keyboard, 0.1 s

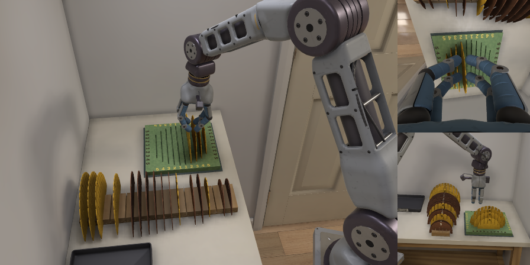R -17 702 887, -11 99 -1, -99 -12 -10, 6, tips 18 -11 146, 18 11 146, -18 11 146, -18 -11 146. Base. Camera 854, 0 64 77, 100 0 0

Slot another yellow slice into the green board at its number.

> d6 f5 s21 j2
